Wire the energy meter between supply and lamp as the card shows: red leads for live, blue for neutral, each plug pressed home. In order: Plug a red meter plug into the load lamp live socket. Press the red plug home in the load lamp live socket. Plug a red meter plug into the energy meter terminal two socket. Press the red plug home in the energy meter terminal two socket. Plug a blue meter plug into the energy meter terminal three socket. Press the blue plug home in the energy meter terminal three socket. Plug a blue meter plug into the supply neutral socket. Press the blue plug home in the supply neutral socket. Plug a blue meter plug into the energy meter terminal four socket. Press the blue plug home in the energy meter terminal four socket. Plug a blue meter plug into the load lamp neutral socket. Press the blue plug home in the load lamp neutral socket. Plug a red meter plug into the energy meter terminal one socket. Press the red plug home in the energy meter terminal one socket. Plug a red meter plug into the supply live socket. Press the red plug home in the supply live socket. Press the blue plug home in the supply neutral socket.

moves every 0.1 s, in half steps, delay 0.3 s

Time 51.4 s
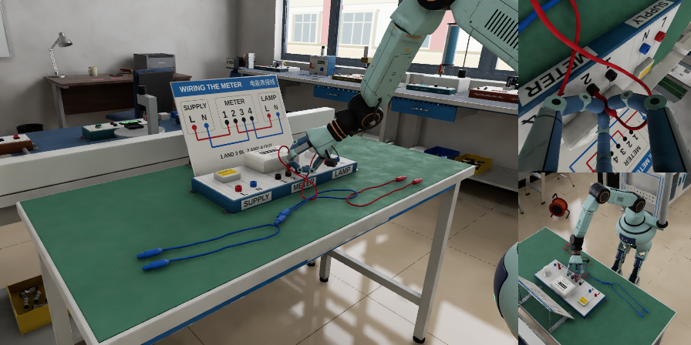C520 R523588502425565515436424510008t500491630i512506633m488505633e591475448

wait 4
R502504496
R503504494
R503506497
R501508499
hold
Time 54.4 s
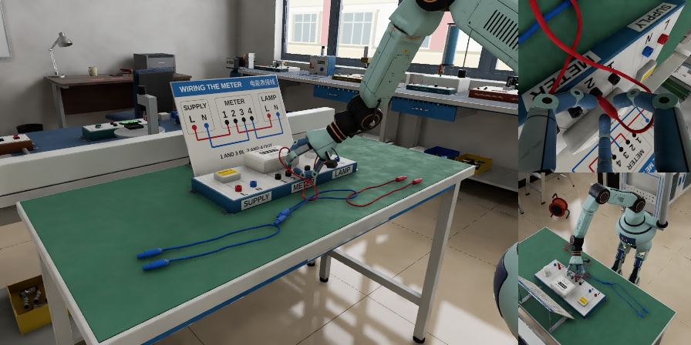C520 R524590501428568513433427513027t500479632i519511632m481511632e591476448

R494498503480520461500
R494498503482522460500
R494500503483524458500
R496502504483524458500
R496502504486526458500
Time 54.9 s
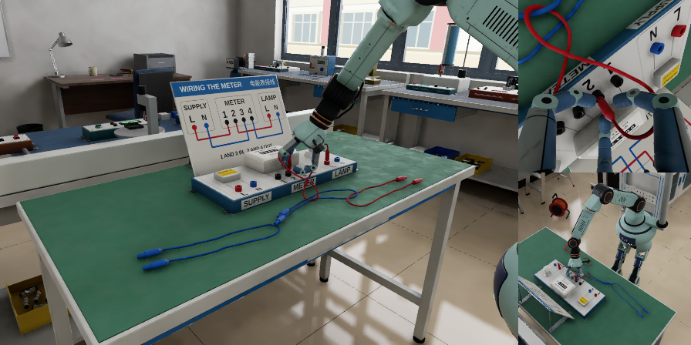C520 R523590501455589508418455536027t500479633i519510632m481511632e586474444

R496500504490524460500t500505500i496498500m504497500
R496500501491520464500
R497502500494516473500i496498500
Rt500504500i496498500m504498500
Rt500504500i496498500m504498500
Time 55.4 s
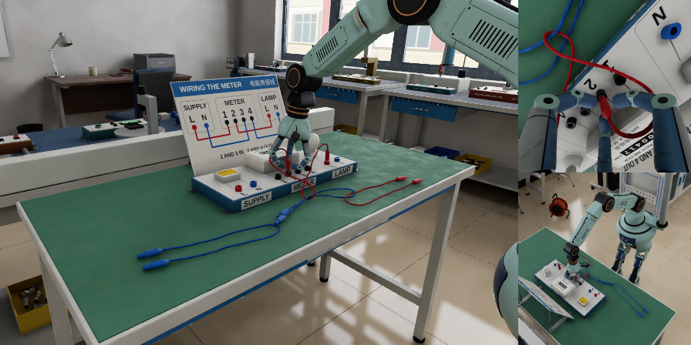C520 R522590502491600502419492558023t500481633i517509632m483510632e577483444

Rt500504500i496498500m504498500
R500500500t500499500i500501500m504498500
Rm504498500
Rm504498500
Rt500502499i497498499m501499499
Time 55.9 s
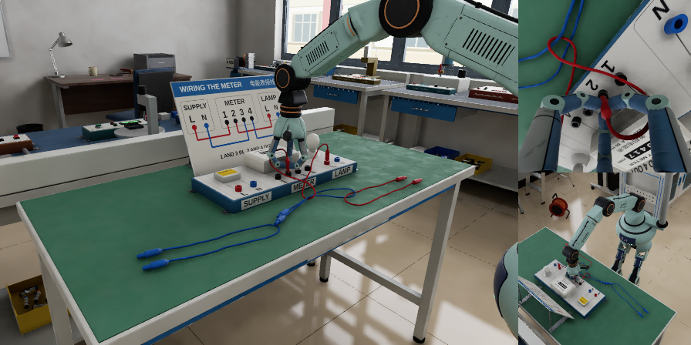C520 R522590502500600500422500562012t500486633i513507633m488507632e574488444

Rt500505498i494497497m503498497
Rt500504498i495497497m502499497
Rt500504498i495497497m503498498
R500500500501500504500t500506496i492495494m507496495
R503500500502500517500t500511493i486492489m512493490
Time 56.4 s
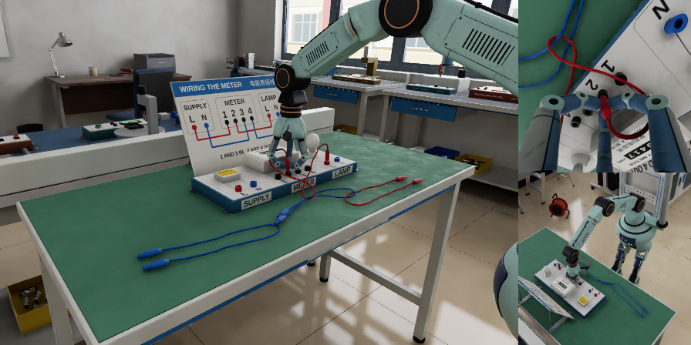C520 R522590502500600500421500562010t500486633i512507633m491505632e574488444

R504502502502500520500t500514490i483489485m516491486
R503506503t500515490i482489485m517491485
R499512501t500516488i480488482m519489482
R499520501t500518486i478487480m521488480
R499524501t500519486i477486479m522488479
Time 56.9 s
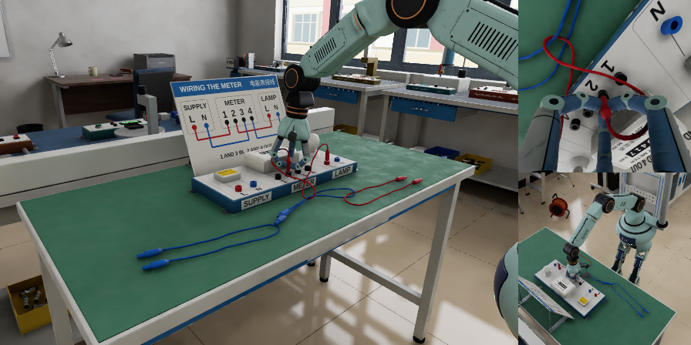C520 R523591502490599501422491562008t500487632i511507632m491505631e577484444

R499526501500500500500
R497524503
hold
R497516503
R499510501
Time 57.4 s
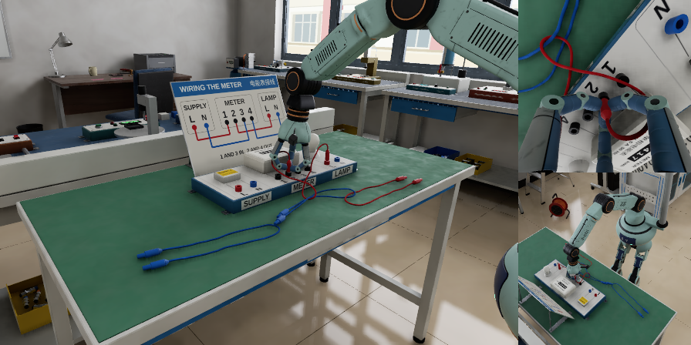C520 R523592502489599502422491562008t500487632i511507632m491505631e577485444

R499504501
R497500503
R497498503
R499498501
hold
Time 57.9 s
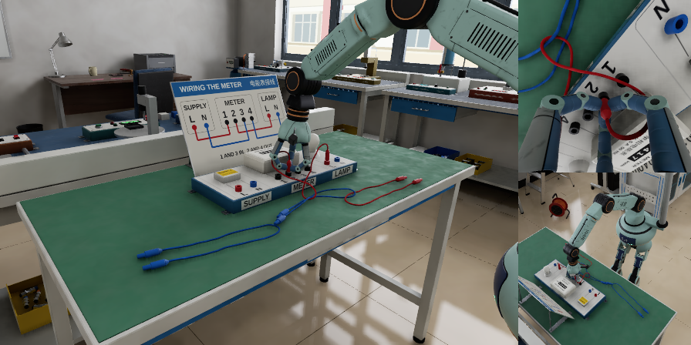C520 R523592502490599501422491562008t500487632i511507632m492505632e577484444

Rt500520484i476486477m522487477
hold
Rt500518486i478487479m521488480
Rt500510492i487492489m511494489
Rt500499498i499499497m498501498
Rt500494500i505503500m492505501
Rt500494500i506503500m491506501
Rt500495500i506503501
Rt500498500i504502501m497502501
Rt500501500i503502501
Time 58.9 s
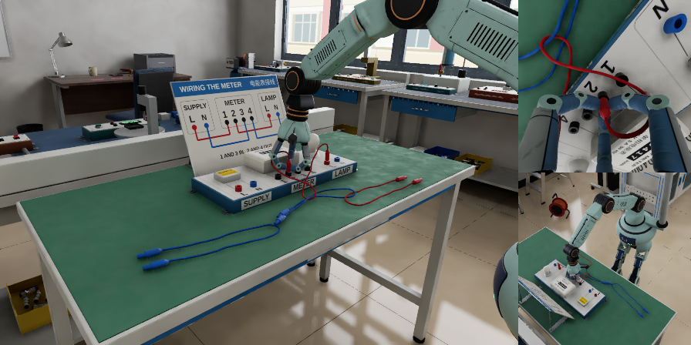C520 R523592502490599502422491562015t500483632i514508632m488507632e577484444

Rt500501500m501500500
Ri501501500
R500490500
R500472500i499500500
R499450499499498501500
R500430497496496504500i498500500
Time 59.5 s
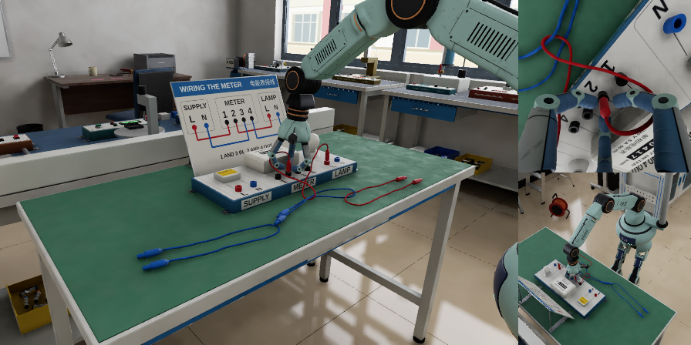C520 R523592502490599502422491562024t500481632i519511633m483510633e577484444

R502418485491490505500
R505418465486482508500i499500500
R506436442481476512500i499499500
R509464418480474516500
R509494404480474519500
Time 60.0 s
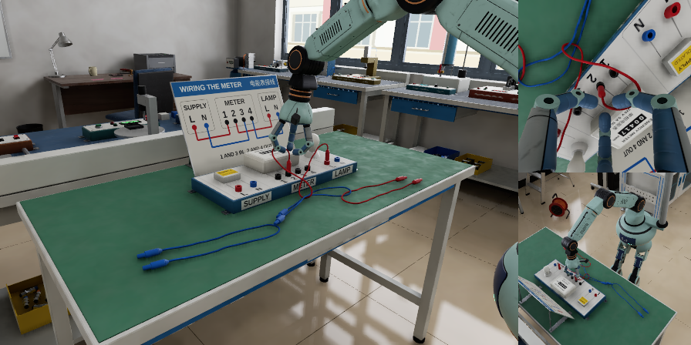C520 R523577501487599498420490559023t500481632i517510633m484510633e580476441

R508520403480474519500
R503542410478474520500
R499562422479474522500
R497576438482476522500
R493582457485480519500
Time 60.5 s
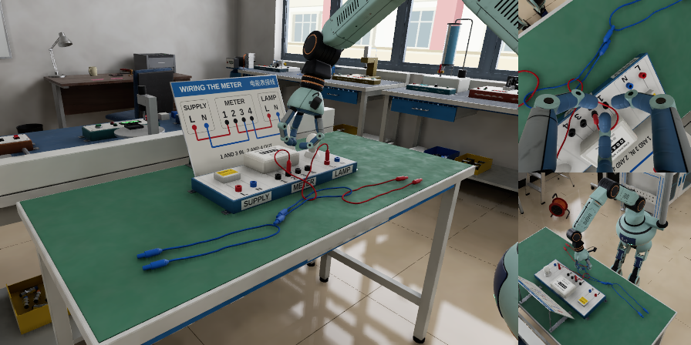C520 R524570478475594477410486541022t500481632i516510633m484510633e586465435

R491576476488484517500
R491558487494490511500
R496536493497496506500
hold
hold
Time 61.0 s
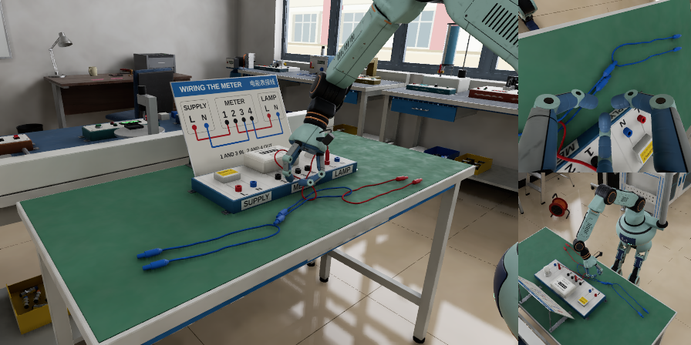C520 R522588463465584458407473525022t500481632i516510633m484510633e582474441

R500500500500500500500
hold
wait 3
R492500486500496500500
R484500471500494500500
R480500461500492500500
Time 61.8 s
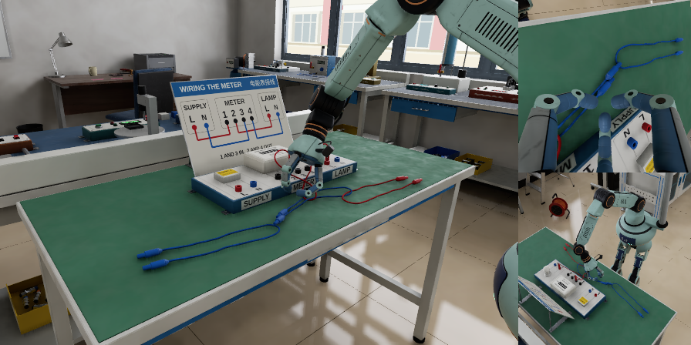C520 R522593462464582456407471523022t500481632i516510633m484510633e581478443

R478500455500488500500
R476504451500488500500
R475510452500488500500
R480522461499488501500
R484534468499488501500
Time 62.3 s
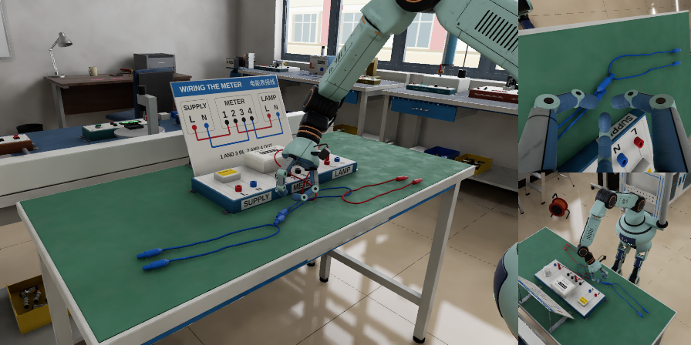C520 R518593454467582454406471517022t500481632i516510633m484510633e577477439

R489538480
R492536488500496500500
R496528493
R499518496
R503510503
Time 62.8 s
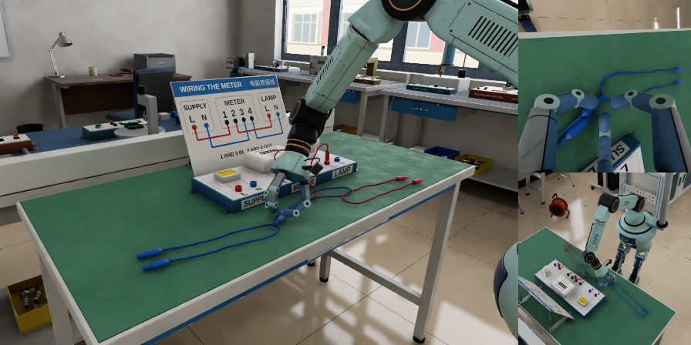C520 R513600444471582450405471508022t500481632i516510633m484510633e571482437

R505504512
R508504514
R508504514m499499500
R507504513t500498502
R504504510t500497502
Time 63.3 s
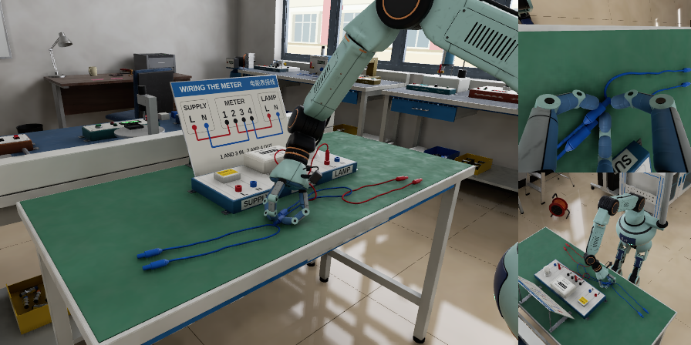C520 R513604444472582450404471507021t500482632i516510633m484510632e570485438

R503504506
Rt500497502m499499501
hold
Rt500496502
hold
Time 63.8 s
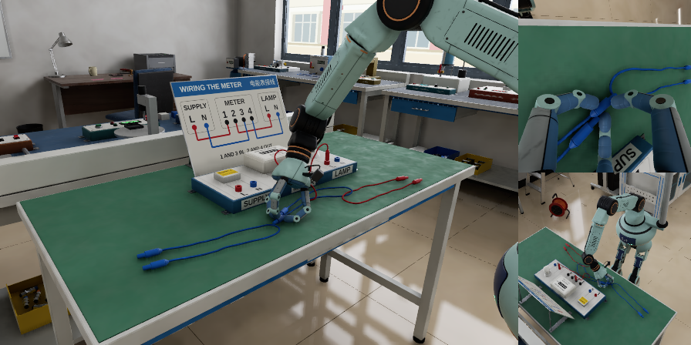C520 R514604446472582450404472507021t500482632i516510633m484510632e571485439

Rm498499500
hold
hold
Rt500496502
R501504501499502501500
R501504501499506501500
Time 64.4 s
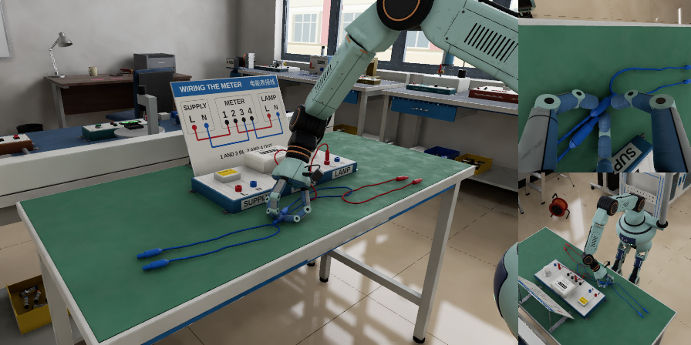C520 R514604447472582450404472507021t500482633i516510633m484509632e571485439

R501506501500506500500t500504500i496497500m504498500
Rt500505500
R500506500t500505500i496497500
Rt500505500i499500500m504497500
R499508499t500500499i498499499m502498499
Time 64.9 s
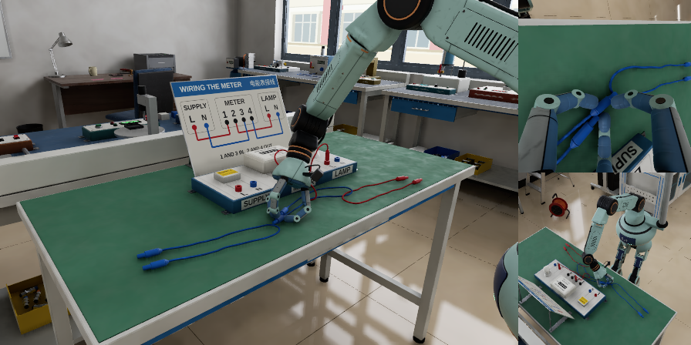C520 R514604447471582451405472510020t500482633i515509633m484509632e571485439

Rt500502498i495497497m504497497
hold
Ri495498497
R500502500
R500494500
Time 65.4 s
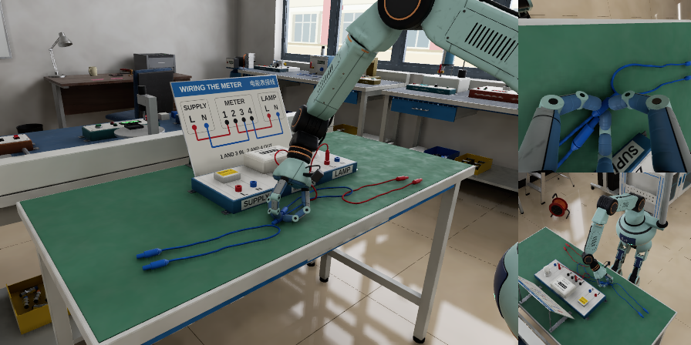C520 R514604447470582451405472510013t500486632i513507632m488508633e571485439

R500480500
R500464500t500503498i499499500m505495496
R500452500i500500501
R500444500t500504498
R501444499
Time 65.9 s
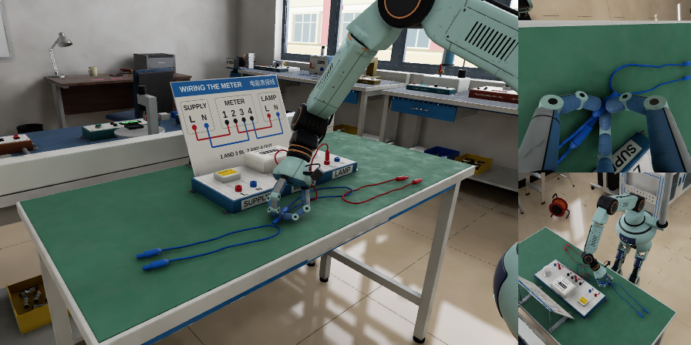C520 R514602447470582451405472510010t500486632i509506630m488508632e572483439

R500448500
R500464500
hold
hold
Ri501500502m505494496
